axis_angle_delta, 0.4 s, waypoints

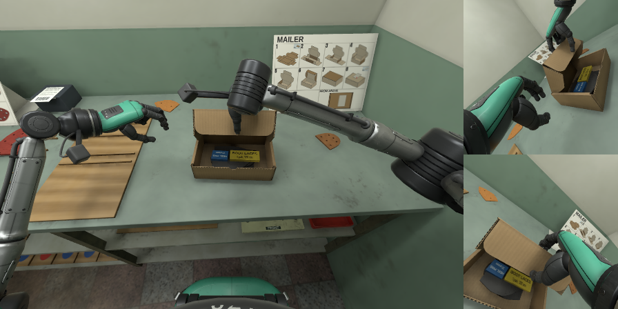R 513 -16 179, 19 -1 -98, 98 -3 20, 49, tips 15 14 125, 23 78 126, 6 78 125, -10 40 65, -21 39 59. L 496 209 151, 35 -35 -87, -57 66 -49, 34, tips 15 -22 124, 24 -71 125, 6 -71 125, -10 -40 66, -21 -39 60. Base. Head 0 43. Camera 127 0 487, 65 0 -76, 0 -100 0

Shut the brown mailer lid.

right position: -2.6 0.1 -4.5; rotation: -0.01 -1.00 0.07 6.0; gripper: 2.9; thumb: 0.0 1.0 -0.2; index: 0.0 -0.3 -0.1; middle: 0.0 -0.3 -0.1; ring: 0.0 0.0 -0.4; little: 0.0 0.0 -0.4
left position: 2.3 1.8 -0.2; rotation: -0.30 -0.45 0.84 17.9; gripper: 3.5; thumb: 0.0 0.1 0.0; index: 0.0 0.0 0.0; middle: 0.0 0.0 0.0; ring: 0.0 0.0 0.0; little: 0.0 0.0 0.0
base: 0.0 0.0 0.0
